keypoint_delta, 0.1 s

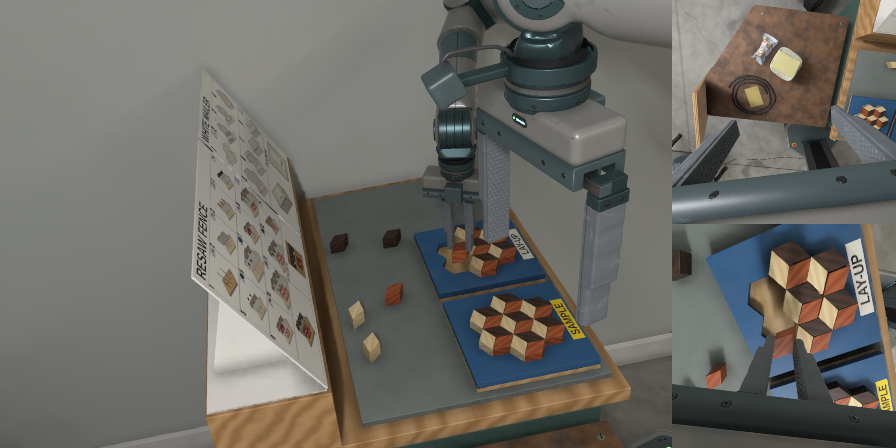R 143 858 1160, 0 100 0, 93 0 -36, 26. L 133 406 503, 0 100 0, -39 0 92, 128. Base. Camera 955, -7 56 83, 99 13 0

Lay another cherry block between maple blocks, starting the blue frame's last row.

R500501499513499495490499503 L500500500500499501500500501 B500500500
